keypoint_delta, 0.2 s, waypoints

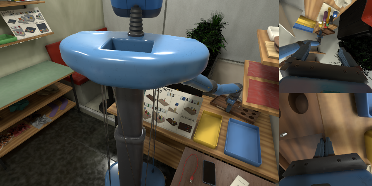R 771 887 1076, 1 100 -1, -71 0 -70, 7. L 147 578 1267, 83 53 -16, 19 0 98, 94. Base. Camera 915, 1 56 83, 100 -2 0

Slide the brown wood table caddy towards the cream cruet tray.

R492497513495501496503501507 L498500500501499500501499500 B500500500
